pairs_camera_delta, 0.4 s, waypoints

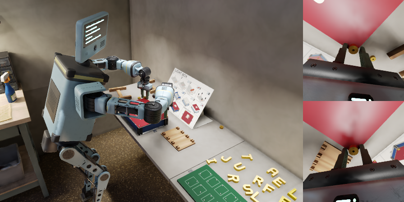R 98 94 1586, -1 86 51, 13 -51 85, 34. L -51 -31 1793, -1 86 51, -83 -29 47, 34. Base. Camera 1842, 1 -86 -51

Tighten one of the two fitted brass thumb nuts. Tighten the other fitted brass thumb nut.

R: position x=+0 y=+0 z=+0 rotation rx=+0.4 ry=-44.1 rz=-26.1 | L: position x=+0 y=-1 z=+0 rotation rx=+0.4 ry=-44.0 rz=-26.4 | base forward=+0 left=+0 turn_left=+0.0
